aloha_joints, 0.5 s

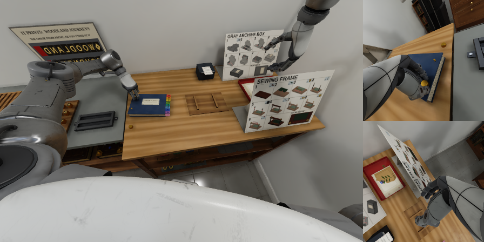R joints 110 69 -106 86 -69 77 -9, 666 -274 1236, 54 36 -76, -53 -55 -64, 60, tips 12 13 134, 25 88 135, 7 89 136, -11 89 131. L joints 63 55 -89 39 -45 90 42, 625 409 932, 1 -1 -100, 55 83 0, 15, tips 16 -36 133, 25 -66 134, 6 -68 135, -11 -45 62. Torso joints 827. Base. Head 9 57. Camera 125 12 1511, 53 9 -84, 16 -99 0
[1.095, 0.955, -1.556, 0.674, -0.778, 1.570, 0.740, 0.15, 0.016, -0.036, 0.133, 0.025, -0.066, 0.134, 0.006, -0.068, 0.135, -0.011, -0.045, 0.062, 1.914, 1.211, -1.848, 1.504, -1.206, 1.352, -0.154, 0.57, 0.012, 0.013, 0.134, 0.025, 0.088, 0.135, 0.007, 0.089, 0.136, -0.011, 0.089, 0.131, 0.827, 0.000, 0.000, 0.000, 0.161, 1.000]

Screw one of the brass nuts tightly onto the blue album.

[1.273, 0.793, -1.785, 0.626, -1.168, 1.766, -0.079, 0.01, 0.016, -0.054, 0.128, 0.024, -0.059, 0.133, 0.006, -0.057, 0.131, -0.011, -0.046, 0.060, 1.915, 1.212, -1.847, 1.505, -1.206, 1.353, -0.154, 0.57, 0.012, 0.013, 0.134, 0.025, 0.088, 0.135, 0.007, 0.088, 0.136, -0.011, 0.088, 0.131, 0.827, 0.000, 0.000, 0.000, 0.160, 1.000]
